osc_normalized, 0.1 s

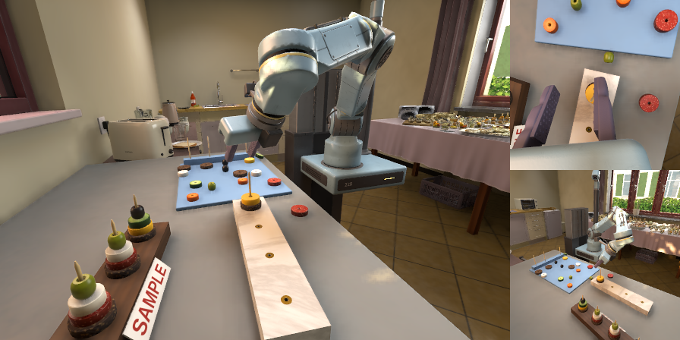R 431 -473 147, -58 -20 -79, -33 94 0, 42. Camera 903 -577 269, -92 22 -32, 24 97 -4

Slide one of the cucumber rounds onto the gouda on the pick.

[-0.111, -0.064, -0.045, -0.001, 0.005, -0.018, -0.17]
